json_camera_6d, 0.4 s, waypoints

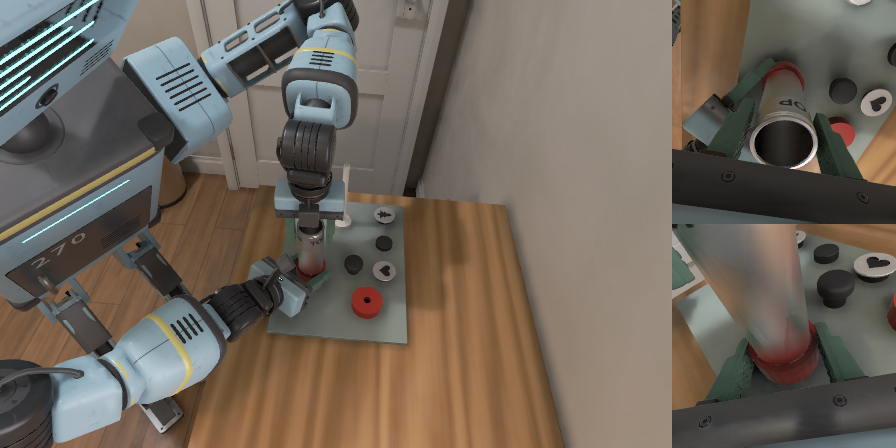R -51 87 836, 54 -27 80, 79 50 -36, 58. L -46 21 760, -3 64 77, 100 4 1, 56. Base. Camera 733, 4 -63 -77
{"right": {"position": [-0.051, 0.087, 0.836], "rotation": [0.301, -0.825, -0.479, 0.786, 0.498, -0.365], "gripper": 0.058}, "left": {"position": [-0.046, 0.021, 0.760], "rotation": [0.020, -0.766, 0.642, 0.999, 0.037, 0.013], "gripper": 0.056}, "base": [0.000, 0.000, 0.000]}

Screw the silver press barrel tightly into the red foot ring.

{"right": {"position": [-0.051, 0.087, 0.836], "rotation": [0.303, -0.824, -0.478, 0.786, 0.500, -0.364], "gripper": 0.045}, "left": {"position": [-0.046, 0.021, 0.760], "rotation": [-0.676, -0.581, 0.454, 0.737, -0.505, 0.450], "gripper": 0.056}, "base": [0.000, 0.000, 0.000]}
